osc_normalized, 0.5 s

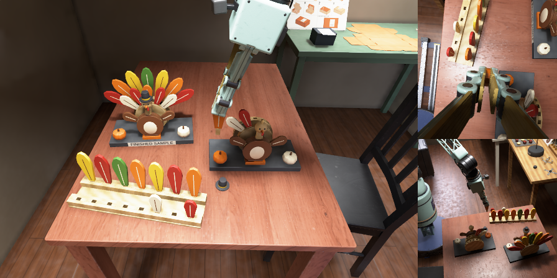R 580 -491 294, 27 -1 -96, -5 -100 0, 6. Base. Camera 608 4 616, 0 -76 -65, -100 -1 2

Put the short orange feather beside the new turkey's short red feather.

[-0.536, -0.515, -0.046, 0.001, 0.001, 0.069, 1.00, 0.000, 0.000, 0.000]
